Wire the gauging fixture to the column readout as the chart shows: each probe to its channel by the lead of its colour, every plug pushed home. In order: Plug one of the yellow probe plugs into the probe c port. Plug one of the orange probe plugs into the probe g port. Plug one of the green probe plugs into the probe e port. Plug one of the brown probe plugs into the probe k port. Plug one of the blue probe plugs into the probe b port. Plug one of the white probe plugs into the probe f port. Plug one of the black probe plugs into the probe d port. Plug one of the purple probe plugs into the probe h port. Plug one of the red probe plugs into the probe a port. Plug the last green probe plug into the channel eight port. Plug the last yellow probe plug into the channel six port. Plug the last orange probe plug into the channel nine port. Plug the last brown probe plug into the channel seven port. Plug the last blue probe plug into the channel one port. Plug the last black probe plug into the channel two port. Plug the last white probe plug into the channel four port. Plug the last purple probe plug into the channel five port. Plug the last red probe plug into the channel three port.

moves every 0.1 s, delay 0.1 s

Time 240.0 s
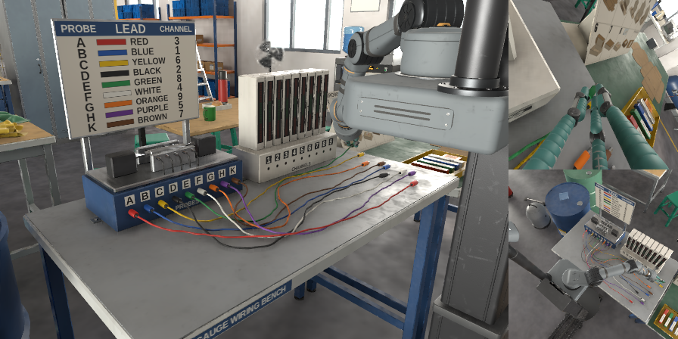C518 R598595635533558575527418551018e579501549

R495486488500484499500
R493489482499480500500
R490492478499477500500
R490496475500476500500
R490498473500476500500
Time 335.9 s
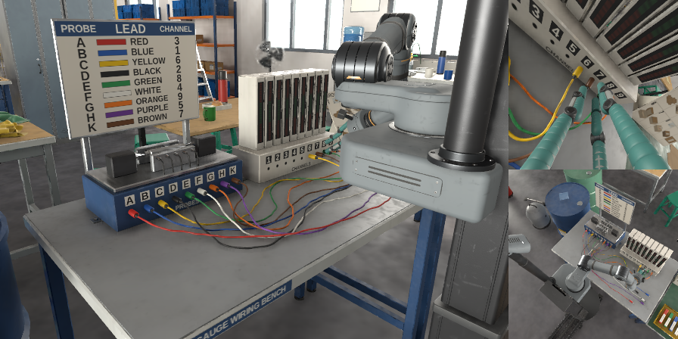C518 R570588596453560565464420548027e591489528

R517491491500523500500
R517494492500524500500
R517496493500524500500e475494481
R518497493500524500500e474497482
R518499493500524500500e474497487
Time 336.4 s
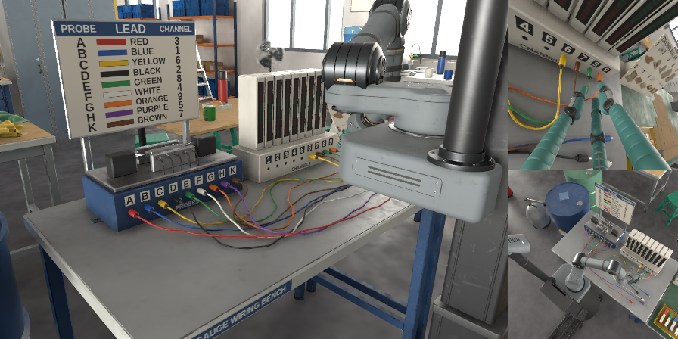C518 R579583591484559579488419558027e581483516

R518501494500525500500
R518502495500525500500
R518503494500525500500
R519504494500525500500
R519506495500525499500
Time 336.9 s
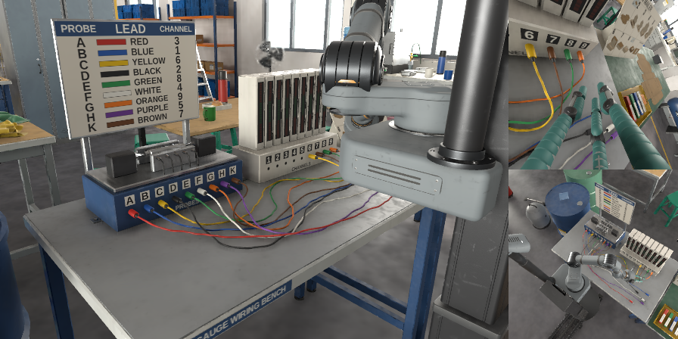C518 R589583587520559578515419557027e568483512

R520508496500525499500
R521511497500524500500
R522513498500523500500
R522516499500520500500
R521519503500514499500
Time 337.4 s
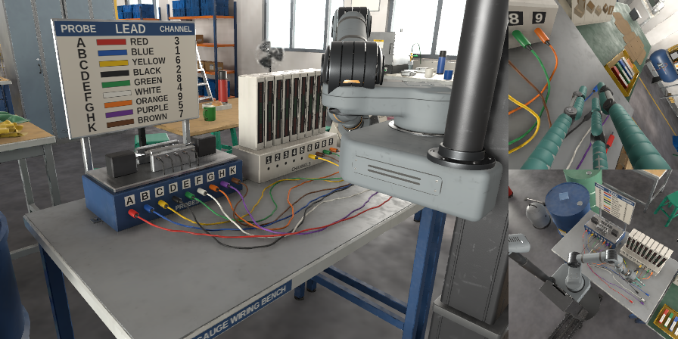C518 R601588585552559562538419545027e558489518

R520520506500509499500
R515517507
R510512506500501500500
R505507503
hold
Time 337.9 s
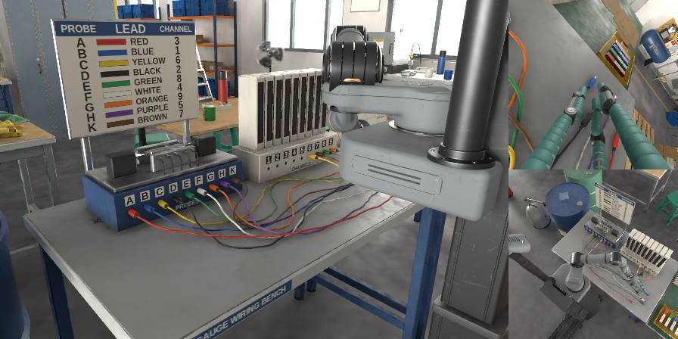C518 R611597587561559553544419539027e560499525

hold
hold
R505501504
R510503509500499500500
R514506513
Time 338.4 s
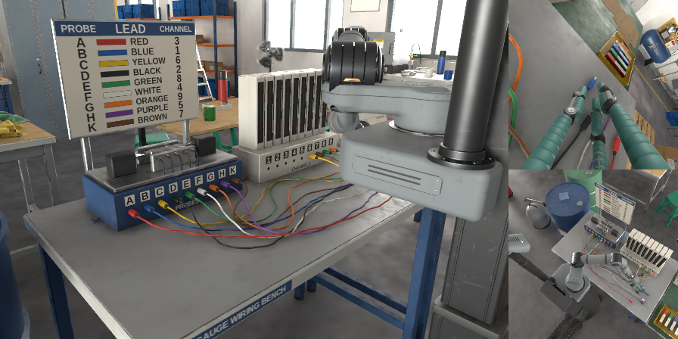C518 R612598589561559553544419539027e561500526

R514508513500498501500
R510511510
R507511506
R503509504
R501507502
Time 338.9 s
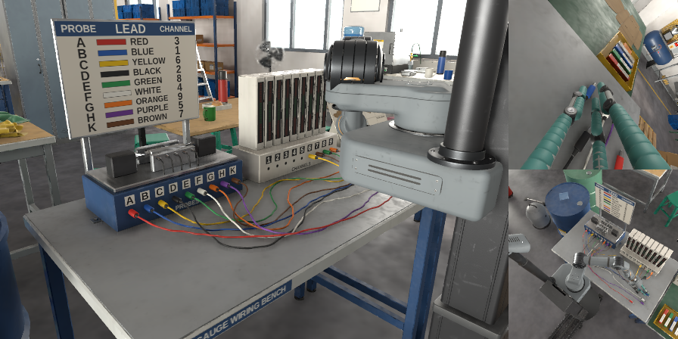C518 R618604594559559554544419540027e567505529

R500504500
R500502499501500500473
hold
hold
R499500500
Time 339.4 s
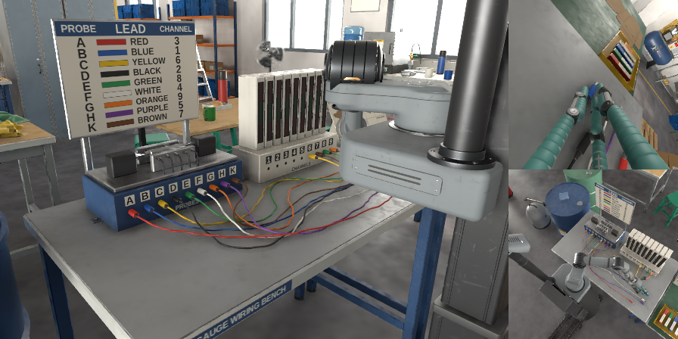C518 R618605594559559555544419539019e567508529

hold
hold
R500498500
R500491501
R501484501
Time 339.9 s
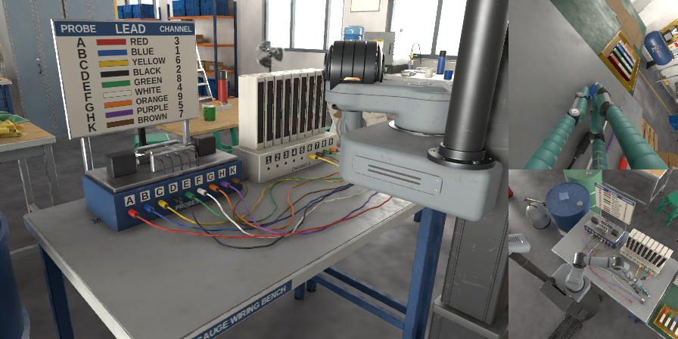C518 R618605594559559555544419539018e567507529

R501479500
R501477500
R501485500
hold
hold
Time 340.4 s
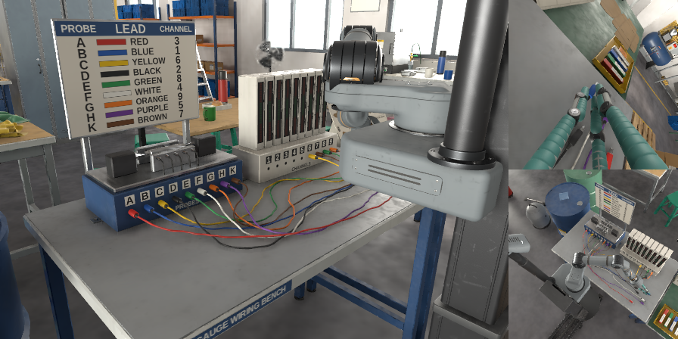C518 R618595594559559555544419539018e567498528

hold
hold
hold
hold
R495494501500497500500
R488488501499493500500
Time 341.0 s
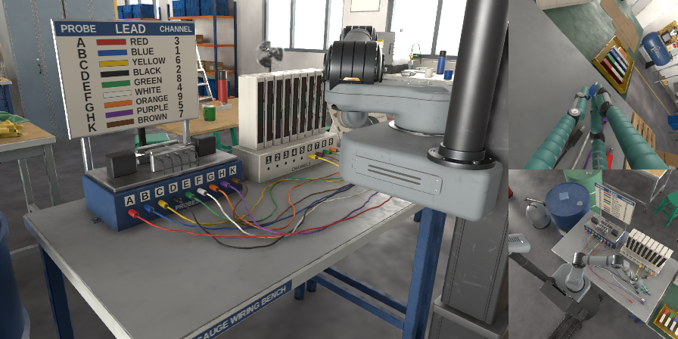C518 R618595594559559555543419540018e567499528

R479486496499489500500
R472487491500484500500
R465490486500480500500
R459492481500478500500
R456495478500478500500
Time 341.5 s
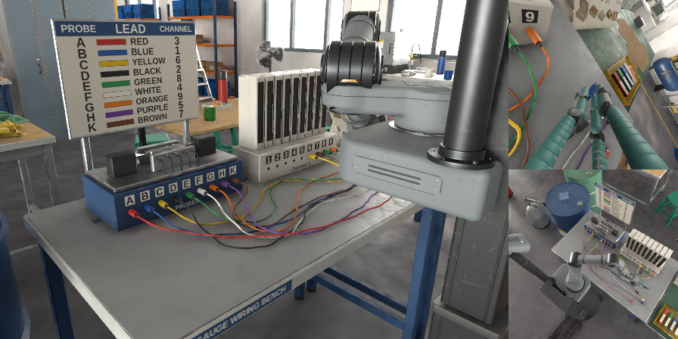C518 R603588590541559569530419551018e565490519

R455497475500477500500
R454499474499477500500
R453500473499477500500
R452502472500476500500
R452503471500476501500
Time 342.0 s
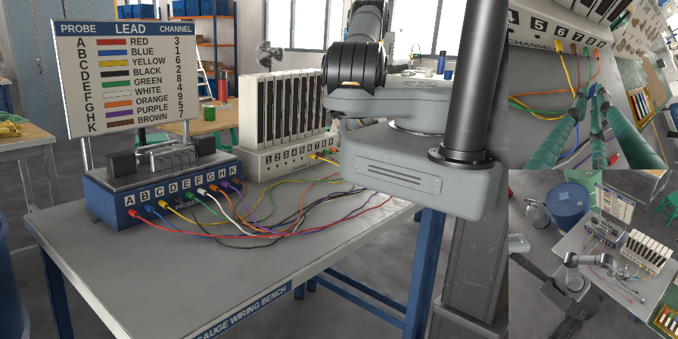C518 R578587576509559580506419559018e566484507

R452505471499477501500
R452506472499477501500
R452507473500477500500
R452507473500476500500
R453508476499476500500
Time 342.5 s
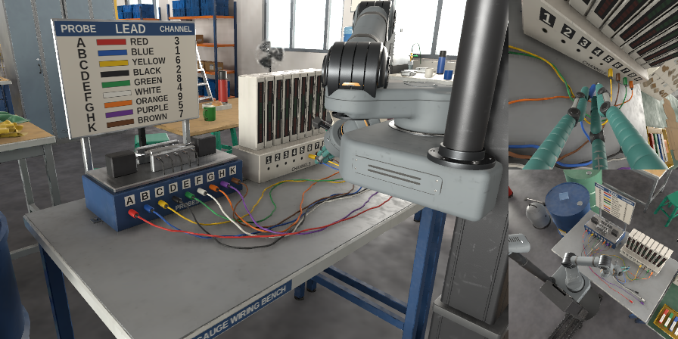C518 R552589561475560576481420556018e569485503

R454509479499477501500
R457510484500479501500
R461510490500482500500
R465509498500487500500
R471507506500493500500
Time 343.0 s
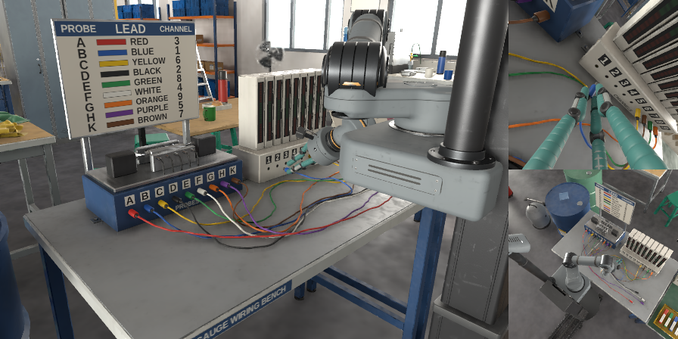C518 R528594552448560561461420546018e567490507

R479505510
R487502510
hold
R499499501
hold
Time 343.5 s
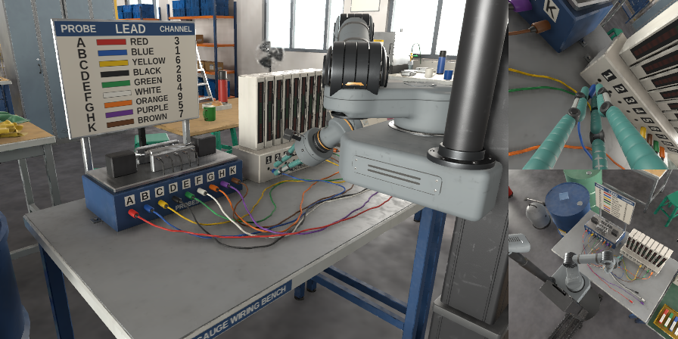C518 R520596556446560559459420544018e559492510

hold
hold
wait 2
R499500503
R497500505
R497500505
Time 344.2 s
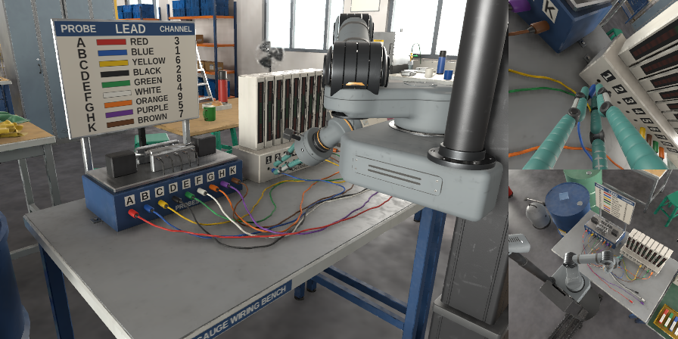C518 R520596556446560559460420544018e559492510

R497500504
R496499504
R495499504
R495500506
R494500507501500501500
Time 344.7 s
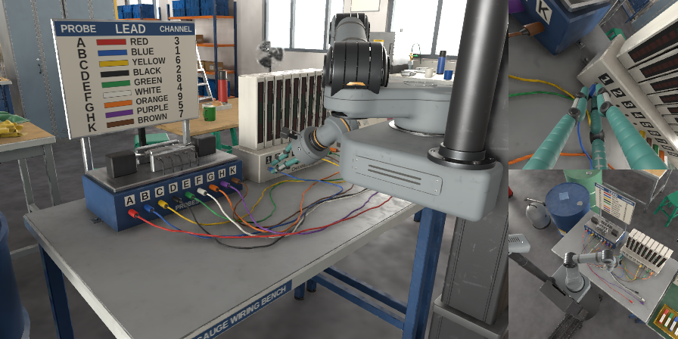C518 R518596559446560559459420545018e556492511

R493500508
R491500509
R492500509
R495499506
R498499502
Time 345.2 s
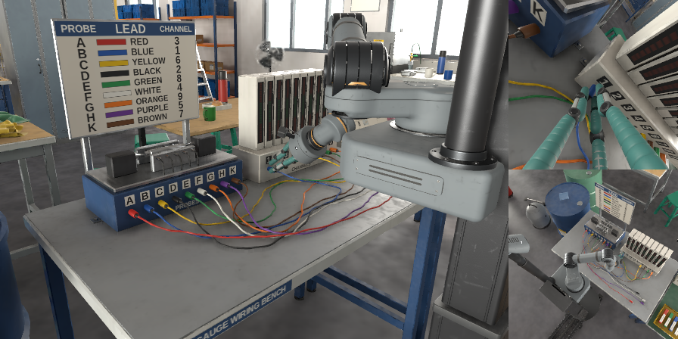C518 R516596560447561559460421546018e554492511

R501499499
R502499498
hold
hold
hold
hold
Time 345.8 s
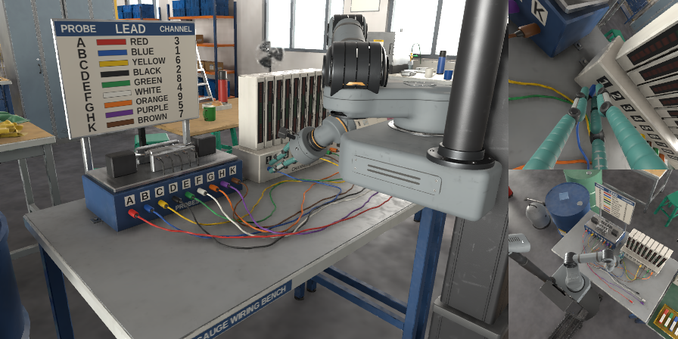C518 R516596560446559560460419544018e555492511

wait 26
R501500499
R500500500500500500514
R500500500500500500509
hold
R500500500
R501499499
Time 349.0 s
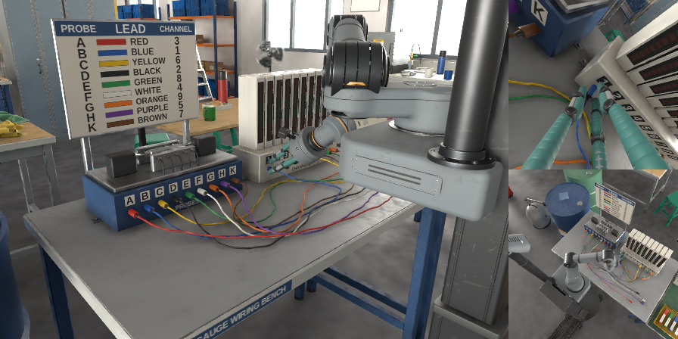C518 R516596560446559560460419544027e555492511

R505494494
R511488489500501500500
R519482486500506500500
R526480486500511500500e509479479
R530482489500517500500
